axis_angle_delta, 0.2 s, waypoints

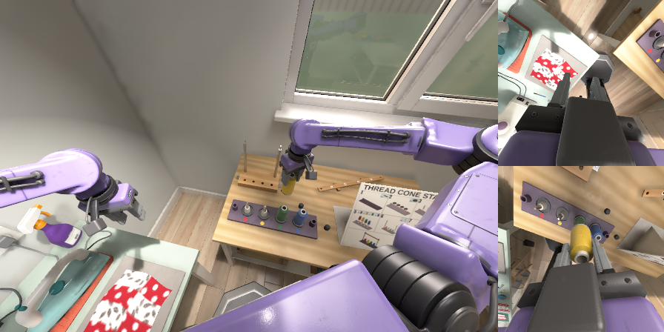R 421 -282 291, 0 0 -100, 7 -100 0, 41. L 420 230 330, 0 0 -100, -9 -100 0, 40. Base. Camera 125 -24 782, 62 -21 -76, -31 -95 0

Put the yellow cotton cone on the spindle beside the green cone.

right position: 0.0 0.0 0.0; rotation: -0.01 -0.28 0.96 0.8; gripper: 3.6
left position: 0.0 0.0 0.0; rotation: -0.30 0.95 0.03 0.7
base: 0.0 0.0 8.3
